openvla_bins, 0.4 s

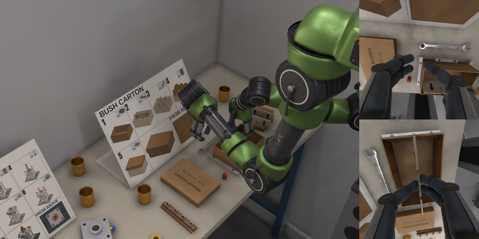R 219 58 1648, 7 79 61, 74 38 -56, 0, tips 0 -7 145, 12 7 146, -12 7 146. L 86 50 1626, -2 74 68, 68 -49 55, 20, tips 0 19 146, 12 -18 147, -12 -18 147. Base. Camera 1249, 2 -74 -68

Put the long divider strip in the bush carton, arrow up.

128 146 145 128 128 128 1 128 128 128 128 128 128 128 128 128 128 128 128 128 128 128 40 128 128 128 128 128 128 128 128 128 128 128 128
